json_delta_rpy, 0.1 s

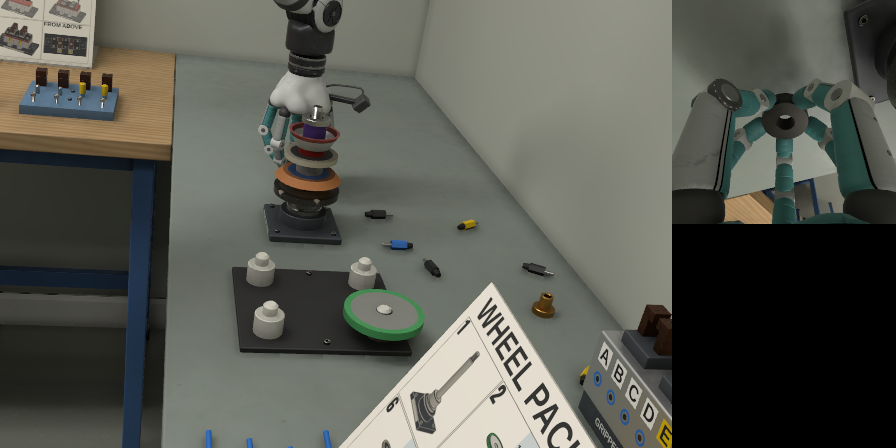R 729 192 879, -1 -1 -100, -98 17 1, 36, tips 0 -26 146, 26 -8 146, 17 21 146, -15 21 146, -24 -7 146. Base. Camera 45 -884 1384, 53 73 -43, 84 -53 14

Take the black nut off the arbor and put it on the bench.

{"arm": {"position": {"x": 0.5, "y": 0.5, "z": -7.4}, "grip": 0.14}}
